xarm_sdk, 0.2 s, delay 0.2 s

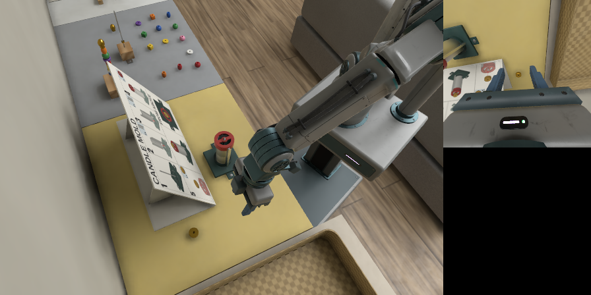R 570 9 155, 16 -6 -98, 41 91 1, 55. Camera 824 161 873, -38 -35 -85, -72 69 4
arm.set_servo_cartesian([569.8, 8.8, 155.4, 179.4, 10.0, 155.6])
arm.set_gripper_position(421)

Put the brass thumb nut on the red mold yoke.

arm.set_servo_cartesian([609.3, 32.1, 155.1, 195.5, 4.8, 197.8])
